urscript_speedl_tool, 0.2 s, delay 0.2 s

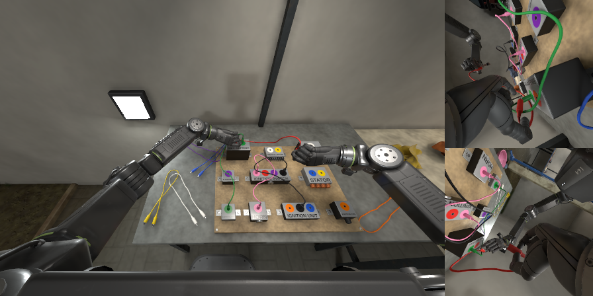R 245 386 318, -50 29 82, -85 0 -52, 0, tips 16 30 90, 16 48 91, 5 37 53, -9 36 47, -18 35 42. L 62 505 481, 62 47 62, -71 0 71, 32, tips 13 -9 91, 13 -70 92, 5 -37 63, -8 -33 55, -18 -33 48. Base. Head 0 50. Camera 623, 0 77 64, 100 0 0

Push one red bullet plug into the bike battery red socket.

speedl(in_tool([0.000, 0.000, 0.000, 0.00, 0.00, 0.00]), a=5) # right
rq_move(255) # right
set_thumb([0.000, 0.000, 0.000]) # right
set_index([0.000, 0.000, 0.000]) # right
set_middle([0.000, 0.000, 0.000]) # right
set_ring([0.000, 0.000, 0.000]) # right
set_little([0.000, 0.000, 0.000]) # right
speedl(in_tool([-0.009, -0.003, -0.007, 0.00, 0.00, 0.00]), a=5) # left
rq_move(154) # left
set_thumb([0.000, 0.000, 0.000]) # left
set_index([0.000, 0.000, 0.000]) # left
set_middle([0.000, 0.000, 0.000]) # left
set_ring([0.000, 0.000, 0.000]) # left
set_little([0.000, 0.000, 0.000]) # left
set_base([0.000, 0.000, 0.00])
set_head([0.00, 0.00])
